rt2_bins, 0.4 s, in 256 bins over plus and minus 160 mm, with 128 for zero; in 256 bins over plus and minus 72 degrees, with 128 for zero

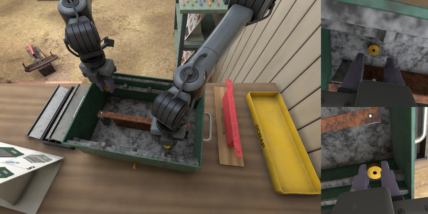R 209 -210 170, 0 0 -100, -8 -100 0, 24. L 369 24 109, 0 -1 -100, -8 -100 0, 38. Base. Camera 558 24 640, -51 -6 -86, -9 100 -1

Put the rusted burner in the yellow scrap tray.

0 128 128 128 128 128 128 255 121 119 153 128 128 109 120 128 128 128
